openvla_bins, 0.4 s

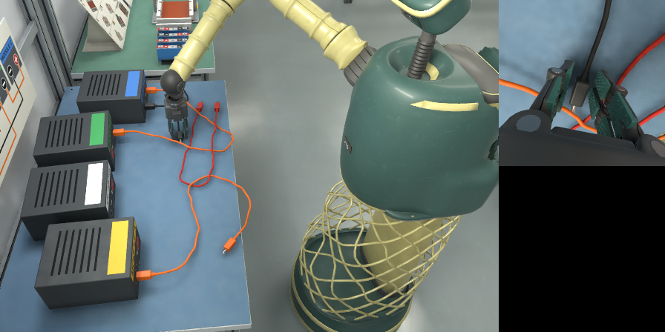R -272 -132 1656, -2 69 72, 98 -13 16, 34. Camera 1978, 2 -69 -72

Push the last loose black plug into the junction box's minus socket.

128 128 128 128 128 128 0
